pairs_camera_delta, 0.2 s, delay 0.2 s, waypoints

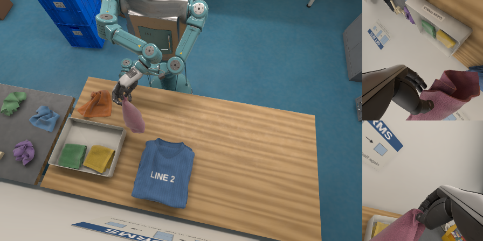R -251 -107 862, -39 64 66, -64 33 -70, 2, tips 14 42 122, 19 59 125, 4 60 125. L -301 -103 1052, 49 80 -35, 87 -46 17, 33, tips 15 -23 125, 21 -70 126, 4 -71 125. Base. Camera 1982, -1 -37 -93

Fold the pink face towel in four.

R: position x=+0 y=-1 z=+0 rotation rx=+0.4 ry=+0.1 rz=-0.2 grip=-2 thumb thumb_x=+5 thumb_y=+25 thumb_z=-13 index index_x=+1 index_y=-18 index_z=-8 middle middle_x=+1 middle_y=-9 middle_z=-5 | L: position x=+6 y=+7 z=-2 rotation rx=-0.6 ry=+0.3 rz=-0.3 grip=+1 thumb thumb_x=+0 thumb_y=+0 thumb_z=+0 index index_x=+0 index_y=+0 index_z=+0 middle middle_x=+0 middle_y=-1 middle_z=-1 | base forward=+0 left=+0 turn_left=+0.0
